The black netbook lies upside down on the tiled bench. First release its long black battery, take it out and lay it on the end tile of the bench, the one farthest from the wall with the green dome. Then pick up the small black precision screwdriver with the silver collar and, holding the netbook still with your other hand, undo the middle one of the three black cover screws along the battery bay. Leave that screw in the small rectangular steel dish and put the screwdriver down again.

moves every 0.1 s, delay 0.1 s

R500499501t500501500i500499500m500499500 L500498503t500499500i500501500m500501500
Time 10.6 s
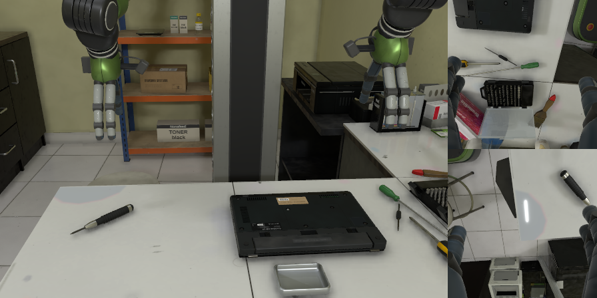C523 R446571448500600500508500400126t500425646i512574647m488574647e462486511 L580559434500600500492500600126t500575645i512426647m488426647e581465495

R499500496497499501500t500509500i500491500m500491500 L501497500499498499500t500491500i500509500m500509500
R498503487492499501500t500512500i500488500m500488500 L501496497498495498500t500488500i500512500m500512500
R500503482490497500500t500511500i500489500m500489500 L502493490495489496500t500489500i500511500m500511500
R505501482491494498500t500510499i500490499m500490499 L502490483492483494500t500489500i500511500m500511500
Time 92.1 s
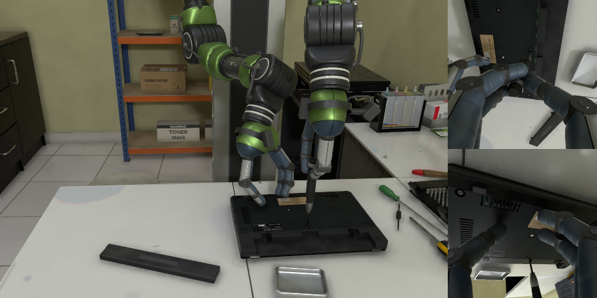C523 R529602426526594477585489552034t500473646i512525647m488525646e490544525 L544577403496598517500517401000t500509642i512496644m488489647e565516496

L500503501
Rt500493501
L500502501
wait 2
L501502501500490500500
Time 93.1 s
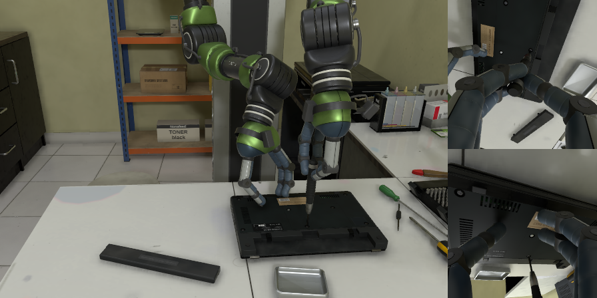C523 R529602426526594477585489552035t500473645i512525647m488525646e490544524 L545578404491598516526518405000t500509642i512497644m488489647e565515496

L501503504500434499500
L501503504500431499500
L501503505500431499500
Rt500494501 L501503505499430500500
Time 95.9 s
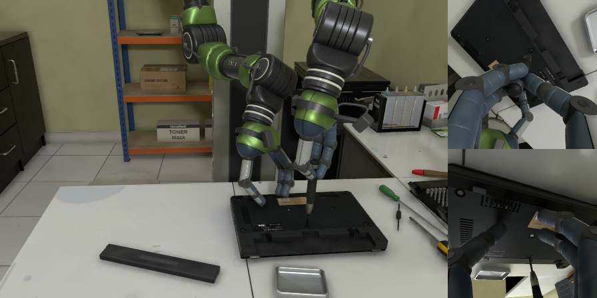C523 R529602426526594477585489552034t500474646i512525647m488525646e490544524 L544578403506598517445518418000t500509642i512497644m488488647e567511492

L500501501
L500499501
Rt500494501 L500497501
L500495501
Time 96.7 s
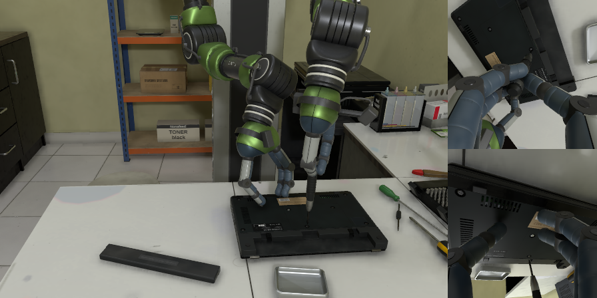C523 R529602426526594477585489552034t500474646i512525647m488525646e490544525 L544576403504598517455517413000t500509642i512497644m488488647e566514494

L498499502500554500500
L498499503499565500500
L497499504498570501500
L498499506498573500500
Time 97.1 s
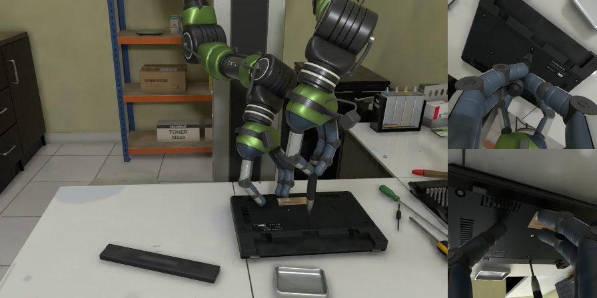C523 R529602426526594478585489552034t500474646i512525647m488525646e490544525 L543576404515598511413518455000t500509642i512497644m488488647e567509491

L499499508497574500500
L500499509496574499500
L500500510496574499500
L501500509497574498500
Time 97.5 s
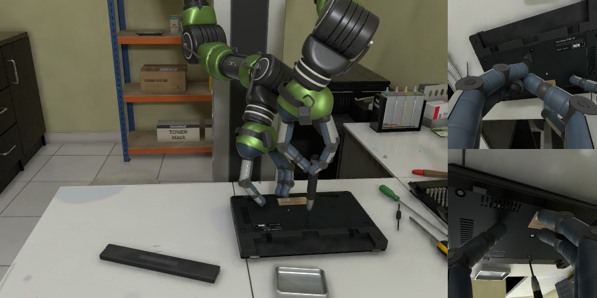C523 R529602426526594478585489552034t500474645i512525647m488525646e490544525 L543576406518598493408519535000t500509642i512497644m488488647e566503487

L502500509497574496500
L502499507498574496500
Rt500493501 L503499506498573495500
L503498504500573494500
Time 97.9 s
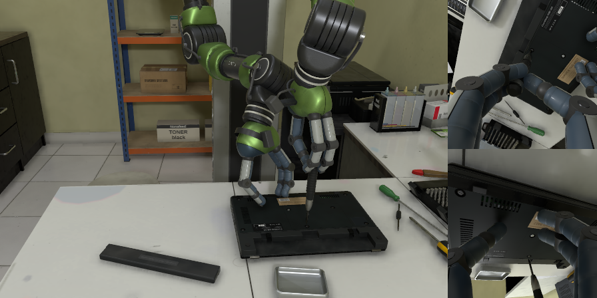C523 R529602426526594477585489552034t500474645i512525647m488525646e490544525 L544576407506597476477525594000t500509642i512497644m488488647e563501487

L503499502500573494500
L502499500502574494500
L502499498502574494500t500481491i500513493
L502498496503574495500
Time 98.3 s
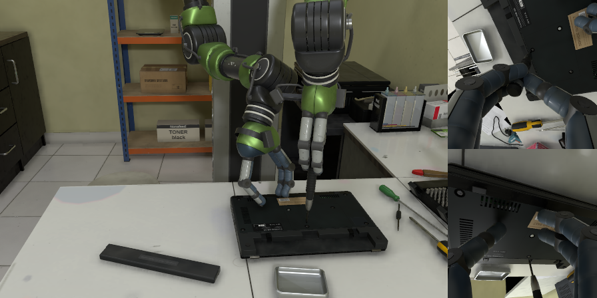C523 R529602426526594478585489552034t500473645i512525647m488525646e490544525 L544576407493597477547524585000t500509642i512497644m488488647e561501488

L502499496503574495500
Rt500494502 L502499495503574496500
L501499496502574497500
L501499496501574498500
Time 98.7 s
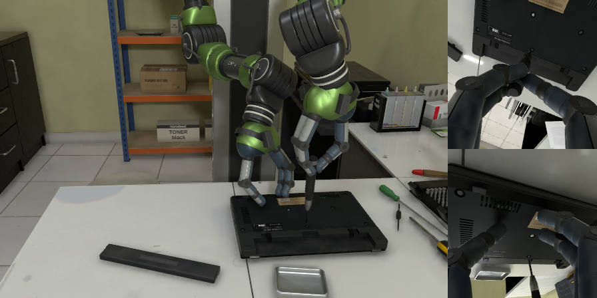C523 R529602426526594478585489552034t500473645i512525647m488525646e490544525 L545576405483598491596519520000t500509642i512497644m488488647e560503489

L501500497500574499500
L501500497500574499500
L500501497499574499500
L499501497499572499500
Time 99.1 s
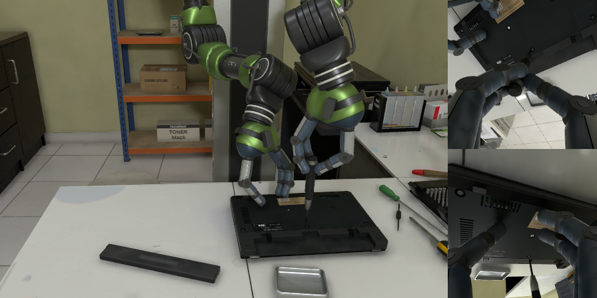C523 R529602426526594477585489552034t500473645i512525647m488525646e490544525 L545576404483598508578518441000t500509642i512497644m488488647e562511494

L498502498499568500500
L499502498499557500500
L499501498499544501500
L500501499499527500500
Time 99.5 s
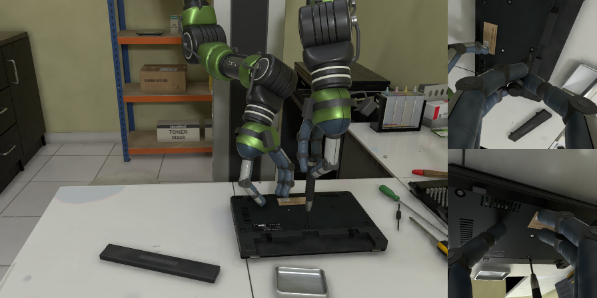C523 R529602426526594477585489552034t500473645i512525647m488525646e490544525 L544577404494598517511518402000t500509642i512497644m488488647e565515496

hold
L500500501
hold
hold
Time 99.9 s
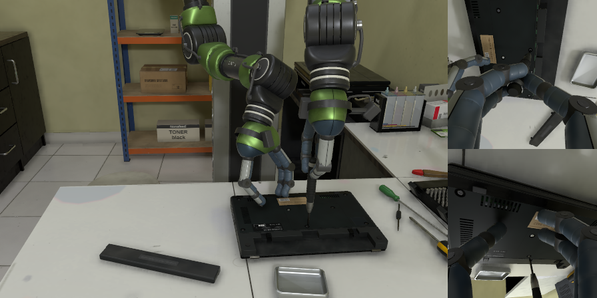C523 R529602426526594477585489552034t500473645i512525647m488525646e490544525 L544577403496598517500517401000t500509642i512497644m488488647e565515496

L499499502
hold
L499500502
L499502501
L499503501
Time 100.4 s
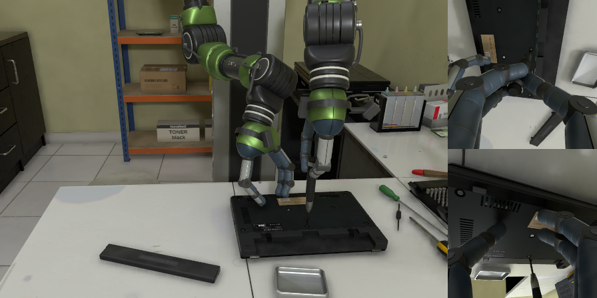C523 R529602426526594477585489552034t500473645i512525647m488525646e490544525 L544577404496598517500517401000t500509642i512497644m488488647e565516496

L500504501
hold
hold
hold
L500500501
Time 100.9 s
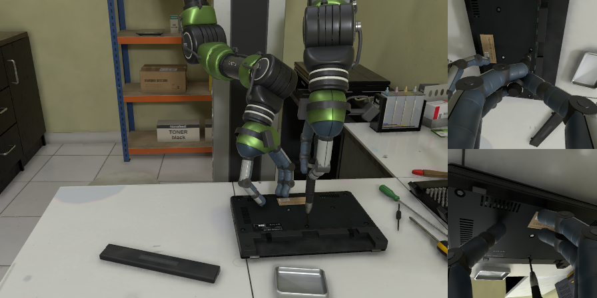C523 R529602426526594477585489552034t500473646i512525647m488525646e490544525 L544578404496598517500517401000t500509642i512497644m488488647e565516496

L500497501
hold
hold
L500500500
L500501500
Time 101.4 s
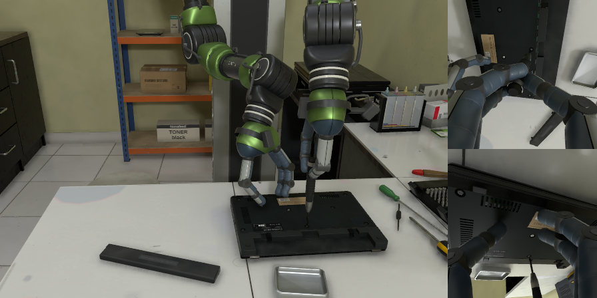C523 R529602426526594478585489552034t500474646i512525647m488525646e490544525 L544577404496598517500517401000t500509642i512497644m488488647e565516496

L500503500
L500503501
hold
hold
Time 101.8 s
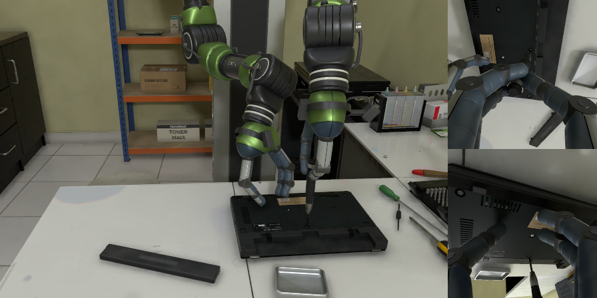C523 R529602426526594477585489552034t500473646i512525647m488525646e490544525 L544578404496598517500517401000t500509642i512497644m488488647e565516496

L500502501500490500500
L501503502500479500500t500481490i500512494m500525488
L501503502500462500500
L502503503500449500500
L502503504500439500500
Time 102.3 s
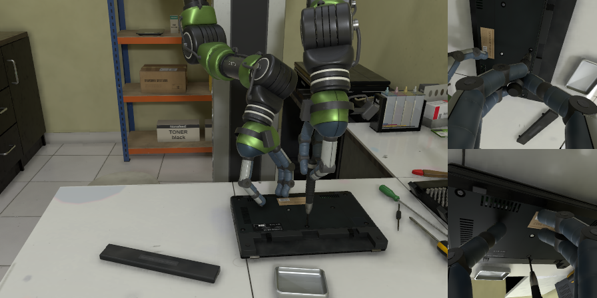C523 R529602426526594477585489552034t500473646i512525647m488525646e490544525 L544578404493598516519517403000t500509642i512497644m488488647e565516496

L502503504500434500500
L502503504500431500500
L501503504500430500500
L501503505500430500500
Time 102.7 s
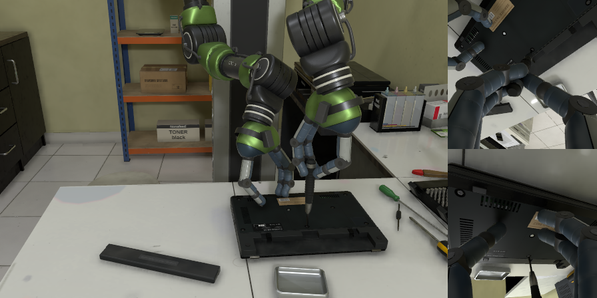C523 R529602426526594477585489552034t500473646i512525647m488525646e490544524 L544578405482598505584518448000t500509642i512497644m488488647e561511493

L500503506500430500500
L500503507499431500500
L500503508499431501500
L500503509498431502500
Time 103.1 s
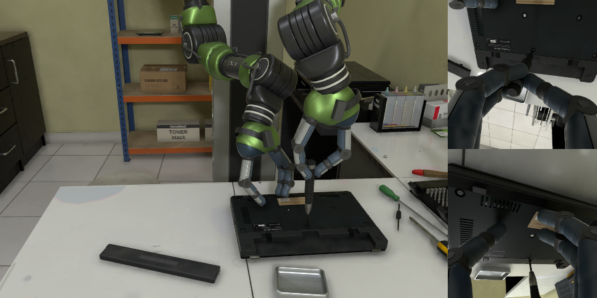C523 R529602426526594477585489552034t500473646i512525647m488525646e490544524 L544578405482598492597519514000t500509642i512497644m488488647e560503489

L500503509498430503500
L500503509498430504500
L500503508499430505500
L499503506500430506500
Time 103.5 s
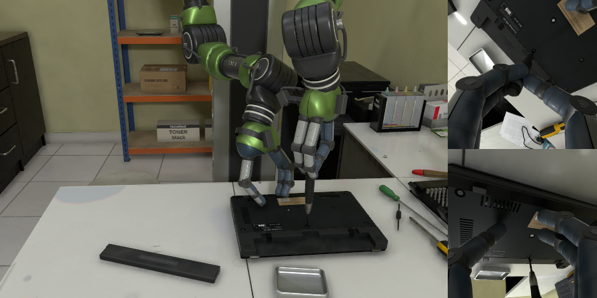C523 R529602426526594477585489552034t500473646i512525647m488525646e490544524 L544578406492597477558523578000t500509642i512497644m488488647e560497486

L499503505501431506500
L498502503502431506500
L498502501503431506500
L498502499503430506500
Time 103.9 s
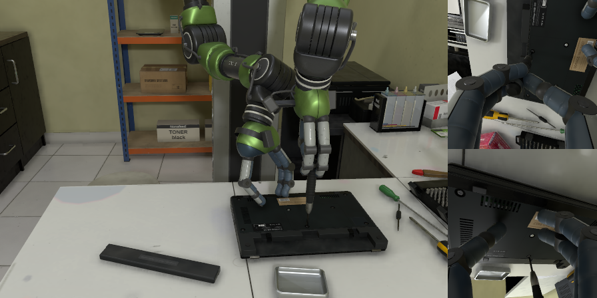C523 R529602426526594477585489552034t500473646i512525647m488525646e490544524 L543578407506597475484526595000t500509642i512497644m488488647e562497485

L498502497504430505500
L498502496504430504500
L499502495505430504500
L499502495504430503500
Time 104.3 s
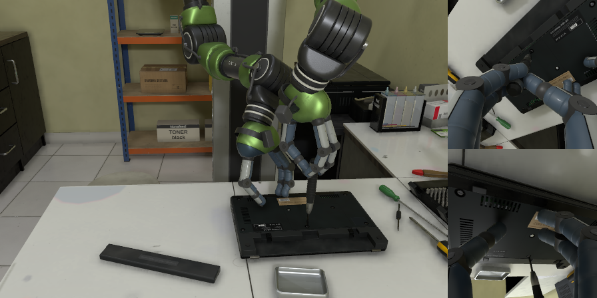C523 R529602426526594477585489552034t500473646i512525647m488525646e490544524 L543578406517598488419521555000t500509642i512497644m488488647e565497485

L500503495503430503500
L500503496502431502500
L501503497501431501500
L501503498501432501500
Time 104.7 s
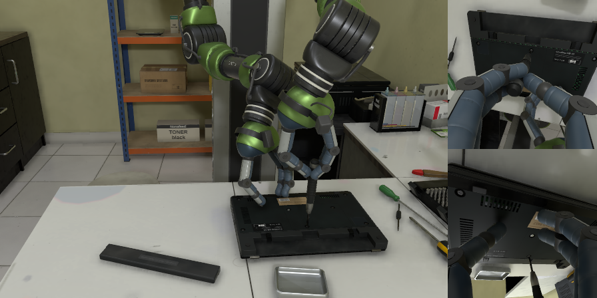C523 R529602426526594477585489552034t500473646i512525647m488525646e490544525 L543578404517598506403518481000t500509642i512497644m488488647e566504488

Rt500494501 L501503499500436501500
L501503499499446501500
L501502500499458500500
L500502500499474500500
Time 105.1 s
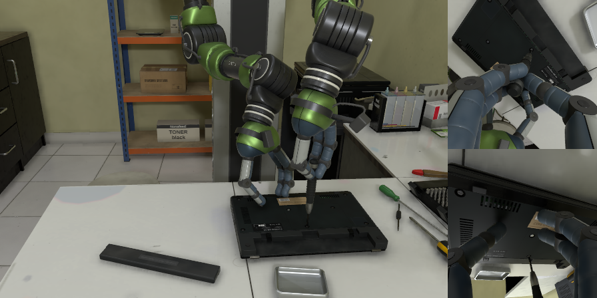C523 R529602426526594477585489552034t500473645i512525647m488525646e490544524 L544578404507598517440518422000t500509642i512497644m488488647e567512493

L500501501
Rt500494501 L500499501
L500497501500499500500
L500495501
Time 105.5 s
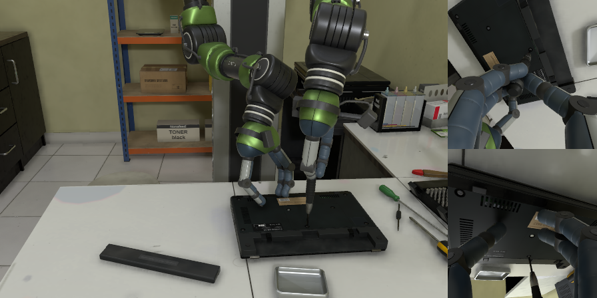C523 R529602426526594478585489552034t500473645i512525647m488525646e490544525 L544578404504598517460517410000t500509642i512497644m488488647e566514494

L500493501500501500500
L499494501500510500500
L499496501500523500500i500511494m500526486
Rt500494502 L498498502500540500500
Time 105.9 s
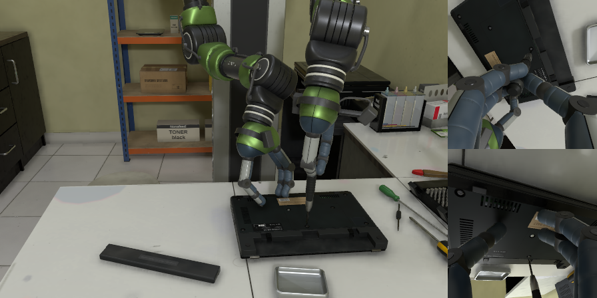C523 R529602426526594478585489552034t500473645i512525647m488525646e490544525 L544576404504598517458517411000t500509642i512497644m488488647e566514494

L498499503500554500500
L497500503499565500500
L498499504498571500500
L498499506498573500500
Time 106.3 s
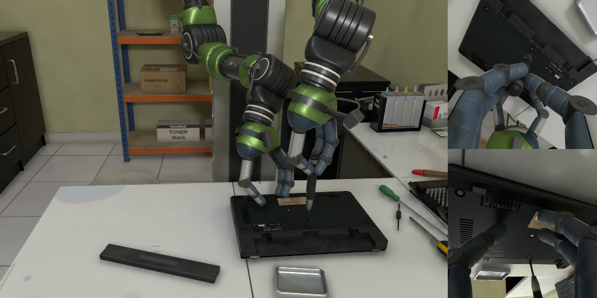C523 R529602426526594478585489552034t500473645i512525647m488525646e490544525 L543576404515598511413518455000t500509642i512497644m488488647e567508490

L499499507497574500500
L500499508497574500500
L500499509496574499500
L501499510497574498500
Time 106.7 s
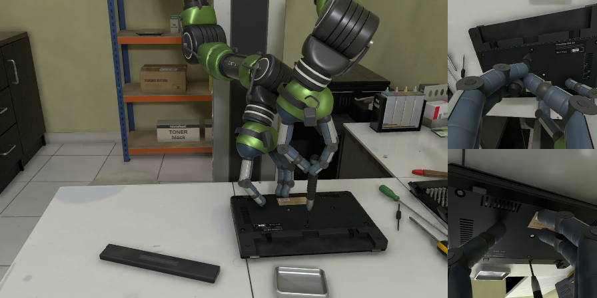C523 R529602426526594478585489552034t500473645i512525647m488525646e490544525 L543576405518598495405519525000t500509642i512497644m488488647e566503487

L502499509497574496500
L502499507498574495500
L503499506498573495500
L503499504499573495500
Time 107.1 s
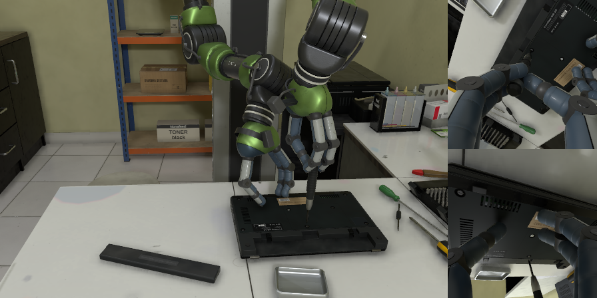C523 R529602426526594477585489552034t500473645i512525647m488525646e490544525 L544576407508597477467524591000t500509642i512497644m488488647e563501487

L503500502500573494500
L502499499501574494500
L502498497502574494500
L502498496503574494500
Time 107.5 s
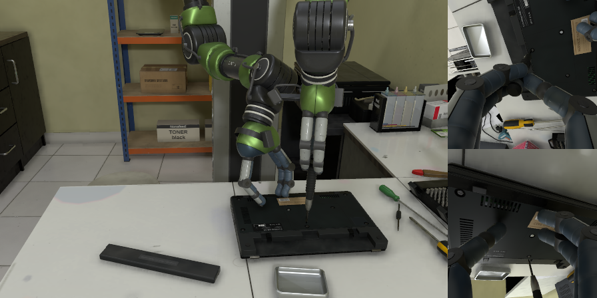C523 R529602426526594477585489552034t500473645i512525647m488525646e490544525 L544576407495597475538525589000t500509642i512497644m488488647e561502488

L502499496503574495500
L501499496503574496500
L501499496502574497500
Rt500493502 L501499496501574498500
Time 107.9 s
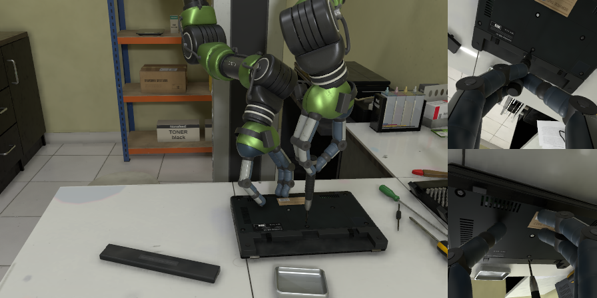C523 R529602426526594477585489552034t500474645i512525647m488525646e490544525 L544576406483598489593520530000t500509642i512497644m488488647e560503489

L501500497500574498500
L501501497500574499500
L500501497500574499500
L499501497499572500500
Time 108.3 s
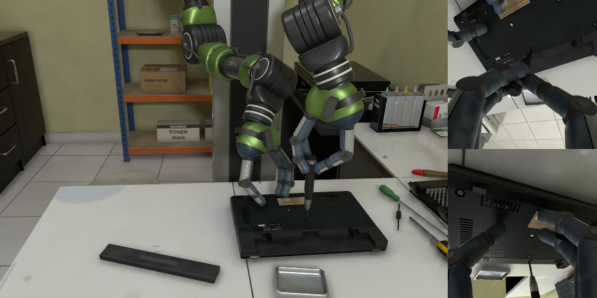C523 R529602426526594477585489552034t500473646i512525647m488525646e490544525 L544576405482598506584518449000t500509642i512497644m488488647e562511494

L498501498499568500500
L499502499499557500500
L499502499499544500500
L500501499499527500500
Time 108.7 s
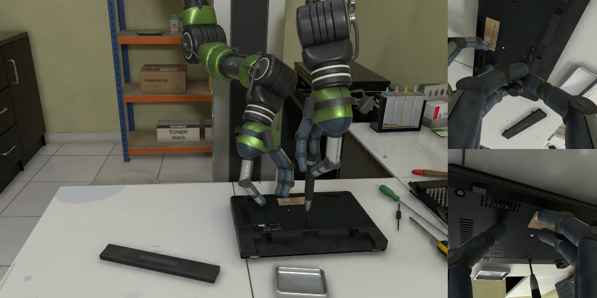C523 R529602426526594477585489552034t500473646i512525647m488525646e490544525 L544576404492598517523518404000t500509642i512497644m488488647e564515496

hold
hold
hold
hold
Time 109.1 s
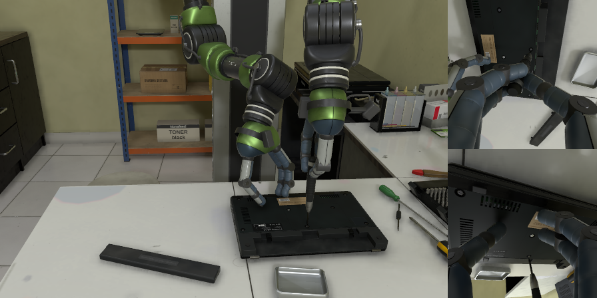C523 R529602426526594477585489552034t500473646i512525647m488525646e490544525 L544577404496598517500517402000t500509642i512497644m488488647e565515496

hold
L500500502
L500501502
L500502502
Rt500494501 L500503501
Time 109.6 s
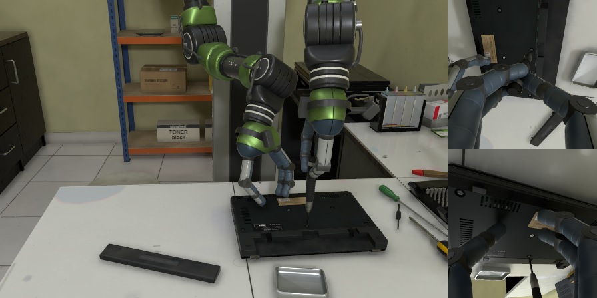C523 R529602426526594477585489552034t500473646i512525647m488525646e490544525 L544577404496598517500517402000t500509642i512497644m488488647e565516496

L500503501
hold
L500502501
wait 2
L500502501500490500500
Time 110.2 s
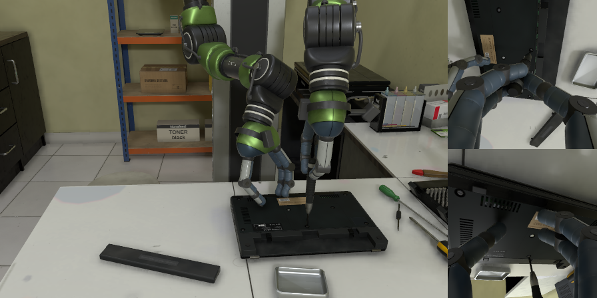C523 R529602426526594477585489552034t500473645i512525647m488525646e490544525 L544578404496598517500517401000t500509642i512497644m488488647e565516496

L500502502500479500500
L501502503500462500500
L501502503500449500500
L501502503500439500500
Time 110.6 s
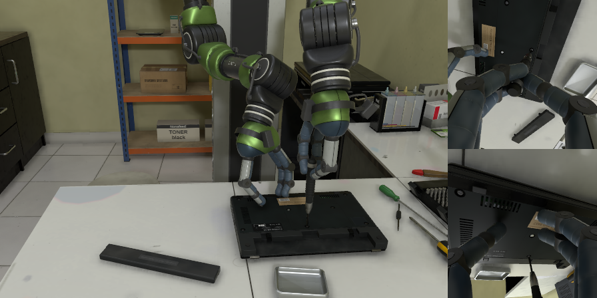C523 R529602426526594477585489552034t500473645i512525647m488525646e490544525 L544578404490598515534518407000t500509642i512497644m488488647e564516496

L501502503500434500500
L501502503500431500500
L501502504500430500500
L500502504500430500500
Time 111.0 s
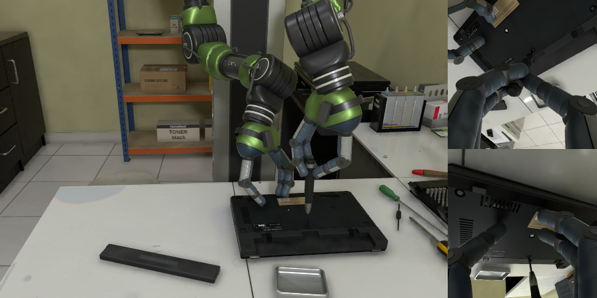C523 R529602426526594477585489552034t500473645i512525647m488525646e490544524 L544578405482598506583518448000t500509642i512497644m488488647e562513494

L500502505499430500500
L500502506499430500500
Rt500494502 L500502507498430501500
L500502508498431502500
